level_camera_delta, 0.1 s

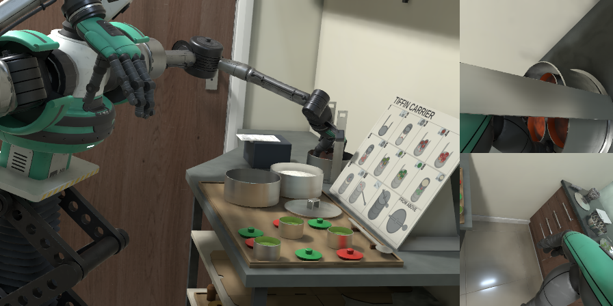R -163 223 1224, -1 100 1, 89 1 -46, 96, tips 15 -12 123, 21 106 124, 4 106 125, -13 107 122, -28 104 102. L 305 495 2071, -20 90 38, -83 5 -55, 36, tips 15 -12 124, 15 -81 126, 6 -44 73, -10 -41 63, -22 -40 57. Base. Camera 535, 2 23 97, 100 -8 0

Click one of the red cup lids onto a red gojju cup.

R500500500i500500500r500500500 L500484500500500500503t501502500i500497500m500500501r500500502l500500501
